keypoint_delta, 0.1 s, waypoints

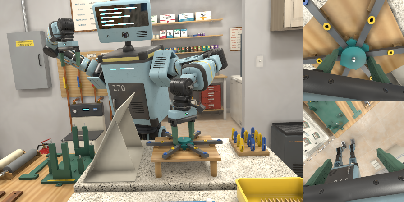R -450 19 1375, 0 100 0, -87 0 50, 110. L 107 333 934, 0 100 0, -83 0 -56, 72. Base. Camera 1336, -1 18 98, 100 6 0

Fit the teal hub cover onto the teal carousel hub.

R499500500501500499501501500 L501484503503500499503499500 B500500500
